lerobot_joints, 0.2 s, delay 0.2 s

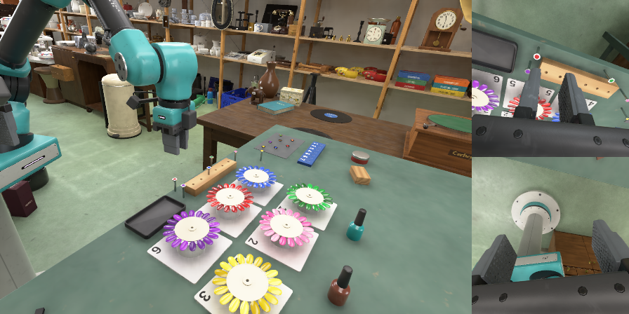R joints -13 15 118 -24 55 28, 504 -254 223, 0 0 -100, 0 -100 0, 94. L joints -23 47 88 -23 55 25, 670 44 119, -1 0 -100, 22 98 0, 25. Camera 890 -495 401, -12 88 -47, 98 17 7
{"right_j1.pos": -12.5, "right_j2.pos": 15.0, "right_j3.pos": 117.5, "right_j4.pos": -24.3, "right_j5.pos": 54.6, "right_j6.pos": 28.0, "right_grip.pos": 100, "left_j1.pos": -22.8, "left_j2.pos": 47.1, "left_j3.pos": 88.2, "left_j4.pos": -22.6, "left_j5.pos": 55.4, "left_j6.pos": 24.9, "left_grip.pos": 27}

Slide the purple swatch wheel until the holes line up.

{"right_j1.pos": -12.5, "right_j2.pos": 15.0, "right_j3.pos": 117.5, "right_j4.pos": -24.3, "right_j5.pos": 54.6, "right_j6.pos": 27.9, "right_grip.pos": 100, "left_j1.pos": -23.6, "left_j2.pos": 54.5, "left_j3.pos": 81.2, "left_j4.pos": -22.6, "left_j5.pos": 54.9, "left_j6.pos": 21.9, "left_grip.pos": 27}
